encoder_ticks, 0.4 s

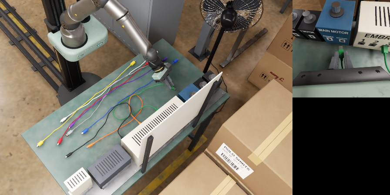R joints -15 35 0 99 -6 4 7, 698 180 994, 65 17 -74, 25 -97 -1, 14. Torso joints 541. Camera 1180 -584 2336, -33 39 -86, 68 73 7
1873,2444,2048,3179,1976,2088,2133,14,541

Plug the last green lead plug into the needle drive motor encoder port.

1646,2532,1796,3114,1957,2113,2402,0,542
